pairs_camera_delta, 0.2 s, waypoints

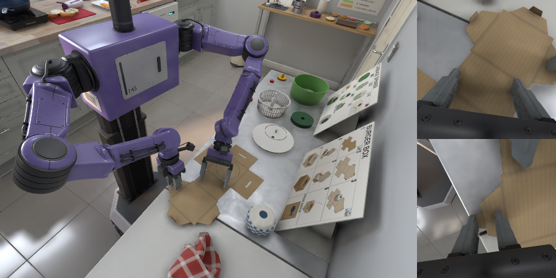R -127 165 853, 4 78 63, 75 39 -53, 30. L 18 162 866, -24 97 6, -96 -25 14, 85. Base. Camera 747, 8 -70 -71

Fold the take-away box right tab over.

R: position x=+5 y=+5 z=-1 rotation rx=+5.9 ry=-4.2 rz=+4.8 grip=-1 | L: position x=+1 y=+2 z=+2 rotation rx=+0.3 ry=+0.0 rz=-0.2 grip=+1 | base forward=+0 left=+0 turn_left=+0.0
